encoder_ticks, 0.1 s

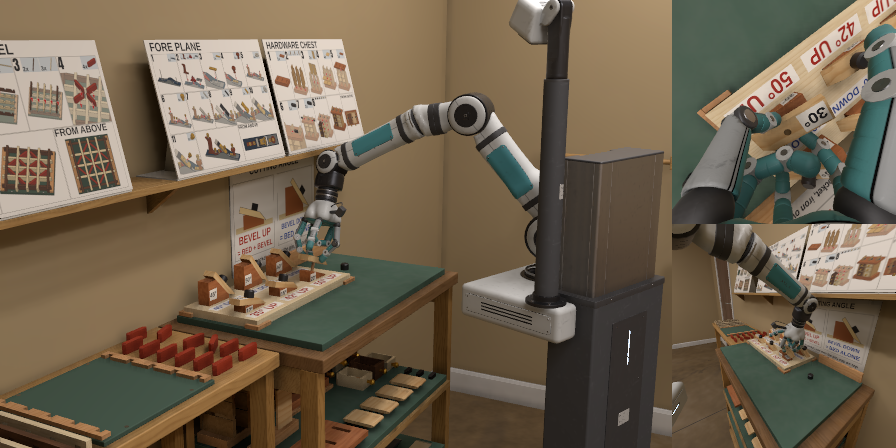R joints -25 30 87 25 64 -9, 560 343 913, -14 36 -92, 92 38 1, 35, tips 0 -19 146, 109 -35 131, 17 23 147, -19 22 145, 20 6 93. Torso joints 541. Base. Camera -1106 1687 1473, 74 -63 -22, -65 -76 0
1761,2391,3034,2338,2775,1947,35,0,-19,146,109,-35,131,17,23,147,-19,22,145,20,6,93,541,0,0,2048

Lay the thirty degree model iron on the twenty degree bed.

1760,2394,3037,2339,2769,1945,20,0,-12,143,111,-36,129,17,17,145,-19,16,144,20,6,93,541,0,0,2048
